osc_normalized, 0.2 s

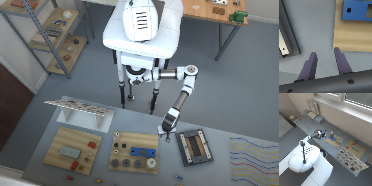R 543 273 143, 10 5 -99, 40 -92 -1, 38. Base. Camera 888 141 1284, -48 -8 -87, -22 98 3

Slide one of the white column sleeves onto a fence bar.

[0.054, -0.357, -0.030, -0.012, 0.027, -0.004, 0.32, 0.000, 0.000, 0.000]
